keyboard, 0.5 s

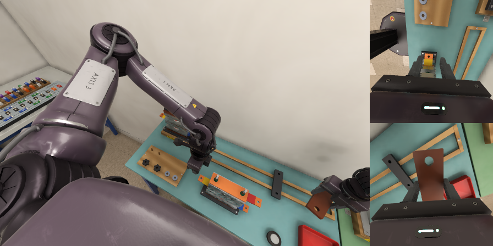R 560 633 121, 1 100 1, 61 0 -79, 55. L 52 577 235, 0 100 0, 48 0 88, 41. Base. Camera 778, 0 77 64, 100 0 0

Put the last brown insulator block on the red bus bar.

R> a101 r57 w9 e18 x10 L> a78 f78 w18
